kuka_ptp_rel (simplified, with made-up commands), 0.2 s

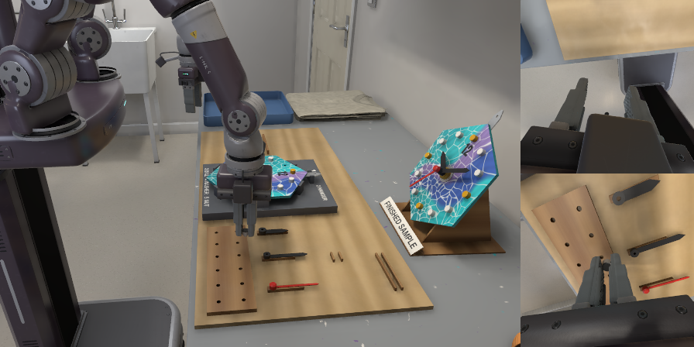R joints 21 29 34 89 -1 27 81, 425 -329 75, -1 -1 -100, 98 -18 0, 12. L joints 14 5 36 121 -1 18 -30, 315 251 130, 0 0 -100, -29 -96 0, 51. Torso joints 722. Base. Camera 379 -992 530, 10 88 -46, 99 -11 0

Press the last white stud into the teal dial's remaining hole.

R: PTP_REL {A1 -7.93, A2 0.11, A3 -1.08, A4 -0.97, A5 0.02, A6 1.95, A7 7.90}
R: GRIP(0.0)
